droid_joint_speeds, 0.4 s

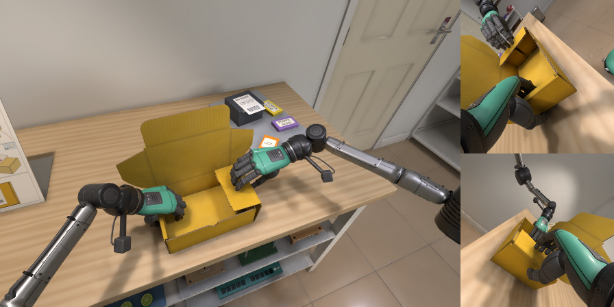R joints 65 49 -69 77 140 -62 -95, 528 -123 86, 13 50 -85, -11 86 49, 47, tips 15 16 124, 21 78 125, 4 78 125, -12 78 122, -27 81 110. L joints 58 38 -59 84 87 -64 -58, 537 102 18, 15 1 -99, -7 100 0, 38, tips 15 -20 124, 21 -73 125, 4 -73 125, -13 -74 121, -27 -76 109. Torso joints 284. Base. Camera 183 72 614, 64 -27 -72, -35 -94 3

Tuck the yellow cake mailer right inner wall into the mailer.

[0.15, -0.05, -0.22, 0.17, -0.45, 0.23, 0.37, 0.51, 0.000, 0.000, 0.000, 0.000, 0.000, 0.000, 0.000, 0.000, 0.000, 0.000, 0.000, 0.000, 0.000, 0.000, 0.000, 0.00, 0.00, 0.00, 0.00, 0.00, 0.00, 0.00, 0.76, 0.000, 0.000, 0.000, 0.000, 0.000, 0.000, 0.000, 0.000, 0.000, 0.000, 0.000, 0.000, 0.000, 0.000, 0.000, 0.000, 0.000, 0.000, 0.000]
